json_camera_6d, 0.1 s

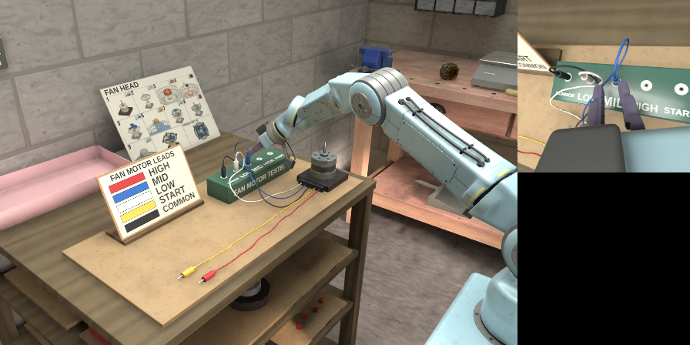R -19 -61 1376, -69 48 54, 40 -36 84, 19. Base. Camera 1484, 0 -89 -45
{"arm": {"position": [-0.019, -0.061, 1.376], "rotation": [-0.602, -0.796, -0.058, 0.400, -0.364, 0.841], "gripper": 0.019}, "base": [0.000, 0.000, 0.000]}

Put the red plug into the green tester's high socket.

{"arm": {"position": [-0.016, -0.068, 1.343], "rotation": [-0.587, -0.804, 0.097, 0.488, -0.256, 0.834], "gripper": 0.019}, "base": [0.000, 0.000, 0.000]}
